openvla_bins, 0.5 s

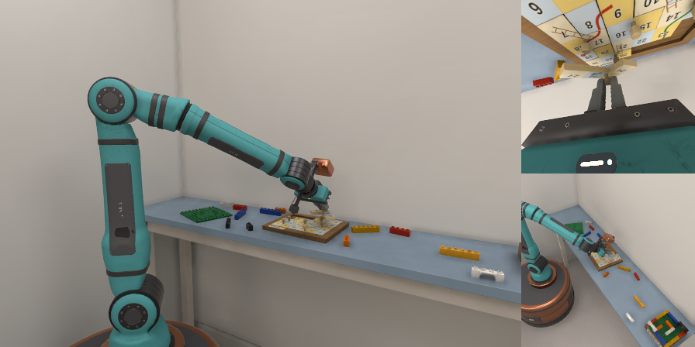R 222 118 1133, 51 53 68, -76 -10 65, 11. Camera 373, 0 -99 -15

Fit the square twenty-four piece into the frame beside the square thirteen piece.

108 124 152 128 56 118 0
